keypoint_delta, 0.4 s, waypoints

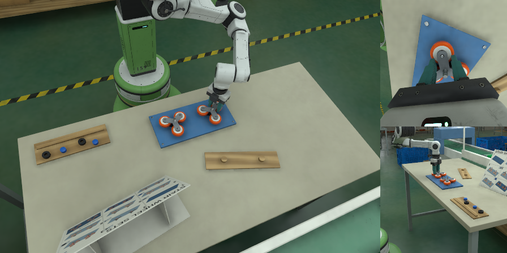R 201 989 729, 0 100 0, 80 0 -60, 38. Base. Camera 1041, 7 85 52, 100 -8 0

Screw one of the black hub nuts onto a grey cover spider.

R482458494494500502505500499 B500500500
